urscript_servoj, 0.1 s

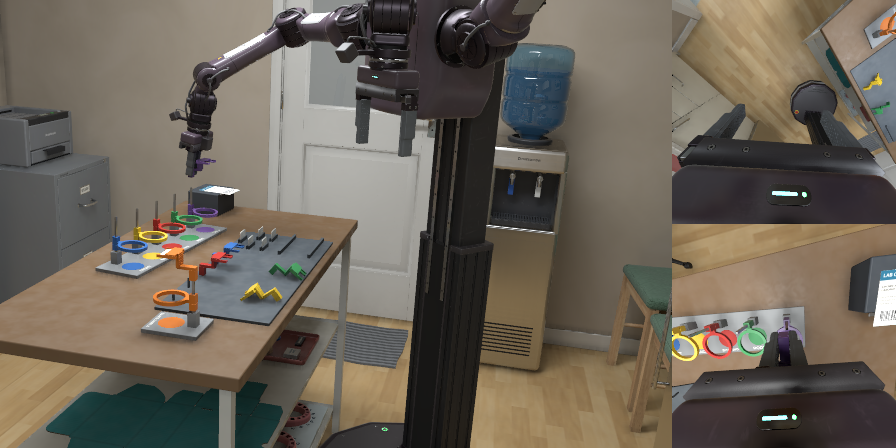R joints 56 90 -89 74 -50 2 -51, 348 -663 188, 11 -13 -99, -79 -62 -1, 13. L joints -17 128 17 111 -71 31 128, 423 373 459, 0 0 -100, 0 -100 0, 110. Torso joints 925. Base. Camera 1132 1329 661, -53 -80 -28, -84 53 5
servoj([0.9816, 1.5666, -1.5537, 1.2921, -0.8743, 0.0421, -0.8824]) # right
rq_move(224) # right
servoj([-0.2967, 2.2264, 0.2889, 1.9439, -1.2452, 0.5459, 2.2313]) # left
rq_move(0) # left
set_torso([0.925])
set_base([0.000, 0.000, 0.0000])

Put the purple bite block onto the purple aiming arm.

servoj([0.9462, 1.5287, -1.5746, 1.2289, -0.8209, 0.0681, -0.8895]) # right
rq_move(254) # right
servoj([-0.2984, 2.2270, 0.2886, 1.9419, -1.2445, 0.5460, 2.2302]) # left
set_base([0.000, 0.000, -0.0004])
